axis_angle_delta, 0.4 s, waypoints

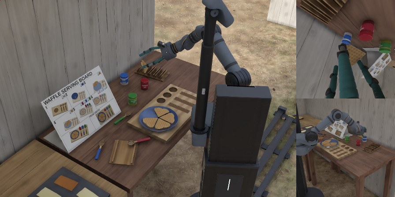R 562 476 161, 2 86 -52, -46 -45 -76, 83. Base. Camera -1511 322 1468, 79 5 -61, 7 -100 0

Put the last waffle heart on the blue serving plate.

position: -12.8 -1.2 -0.3; rotation: -0.85 0.10 0.52 20.9; gripper: 8.2
base: 0.0 0.0 0.0
